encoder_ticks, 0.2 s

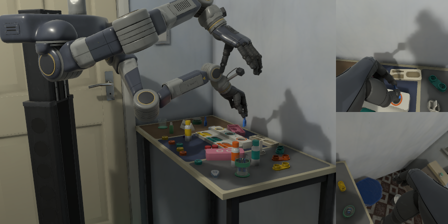R joints 16 107 -77 76 -114 94 -103, 586 -42 368, 5 7 -100, 95 -30 2, 96, tips 15 -12 123, 21 106 124, 4 106 125, -13 107 122, -28 104 102. L joints -41 54 72 92 123 63 -141, 583 319 142, 36 -10 -93, -32 -95 -2, 2, tips 16 -32 124, 17 -54 126, 6 -44 65, -10 -42 58, -22 -41 52. Torso joints 571. Base. Camera 662 -1127 495, -26 94 -23, 96 26 -4
2225,3262,1170,2917,753,3118,876,96,15,-12,123,21,106,124,4,106,125,-13,107,122,-28,104,102,1586,2668,2864,3100,3442,2766,439,2,16,-32,124,17,-54,126,6,-44,65,-10,-42,58,-22,-41,52,571,0,0,2048

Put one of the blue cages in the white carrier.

2225,3262,1170,2918,753,3118,876,96,15,-12,123,21,106,124,4,106,125,-13,107,122,-28,104,102,1571,2674,2844,3044,3453,2752,439,0,18,-41,122,18,-45,123,6,-44,65,-11,-42,58,-21,-41,52,571,0,0,2048
